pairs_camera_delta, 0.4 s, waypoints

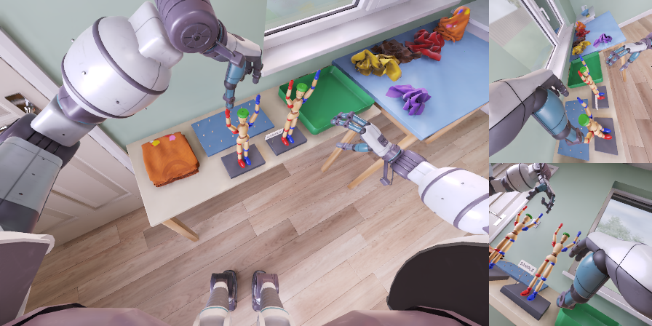R 364 -115 774, -65 -25 72, -38 -71 -60, 100, tips 22 -2 153, 34 118 154, 9 118 154. L -3 -199 547, 0 47 88, -60 71 -38, 67, tips 22 1 153, 21 -118 155, 8 -54 93. Base. Camera 1518, 0 -47 -88

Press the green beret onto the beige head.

R: position x=+0 y=+0 z=+0 grip=-1 thumb thumb_x=+0 thumb_y=+1 thumb_z=+0 index index_x=+0 index_y=+0 index_z=+0 middle middle_x=+0 middle_y=-1 middle_z=+0 | L: position x=+0 y=+8 z=+15 grip=-7 thumb thumb_x=+0 thumb_y=-4 thumb_z=+0 index index_x=+0 index_y=+3 index_z=+0 middle middle_x=+0 middle_y=+0 middle_z=+1 | base forward=+0 left=+0 turn_left=+0.0
